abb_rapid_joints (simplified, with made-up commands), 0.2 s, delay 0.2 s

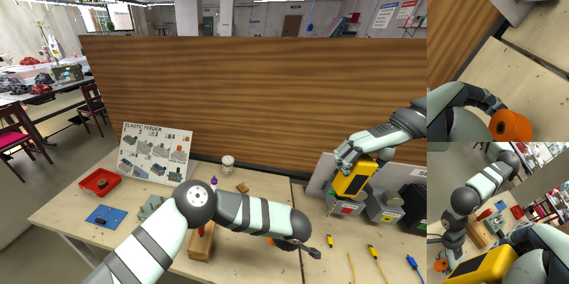R joints 158 33 12 79 -17 -84 -75, 472 -254 404, 0 0 -100, -4 100 0, 35, tips 14 10 105, 19 57 105, 4 58 104, -9 58 102. L joints 99 -19 70 75 70 23 -1, 481 -148 71, -1 0 -100, -100 10 1, 37, tips 13 -12 105, 20 -61 106, 5 -62 106, -8 -35 48. Torso joints 785. Base. Camera 143 11 675, 81 14 -56, 17 -99 0
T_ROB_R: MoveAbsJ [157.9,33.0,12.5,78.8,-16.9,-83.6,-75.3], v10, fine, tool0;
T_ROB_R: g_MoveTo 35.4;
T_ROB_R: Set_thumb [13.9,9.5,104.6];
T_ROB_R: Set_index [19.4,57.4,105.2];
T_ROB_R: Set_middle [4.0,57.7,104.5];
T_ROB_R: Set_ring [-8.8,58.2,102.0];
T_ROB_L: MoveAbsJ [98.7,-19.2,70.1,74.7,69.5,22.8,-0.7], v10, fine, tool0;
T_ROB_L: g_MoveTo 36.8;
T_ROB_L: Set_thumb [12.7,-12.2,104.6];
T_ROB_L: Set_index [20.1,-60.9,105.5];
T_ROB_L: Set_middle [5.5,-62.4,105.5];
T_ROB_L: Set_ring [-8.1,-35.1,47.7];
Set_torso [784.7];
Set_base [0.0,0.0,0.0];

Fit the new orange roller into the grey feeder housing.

T_ROB_R: MoveAbsJ [158.1,33.1,12.8,78.3,-16.7,-84.2,-75.0], v20, fine, tool0;
T_ROB_R: g_MoveTo 20.3;
T_ROB_R: Set_thumb [17.3,55.6,87.6];
T_ROB_R: Set_index [16.8,32.6,94.4];
T_ROB_R: Set_middle [4.1,42.6,97.5];
T_ROB_R: Set_ring [-9.1,52.9,101.0];
T_ROB_L: MoveAbsJ [111.1,-5.2,71.2,94.9,70.6,17.3,4.8], v500, fine, tool0;
T_ROB_L: g_MoveTo 21.8;
T_ROB_L: Set_thumb [13.6,-24.1,102.7];
T_ROB_L: Set_index [19.0,-56.7,105.1];
T_ROB_L: Set_middle [5.3,-57.1,104.2];
T_ROB_L: Set_ring [-9.1,-36.3,46.5];
Set_torso [781.4];
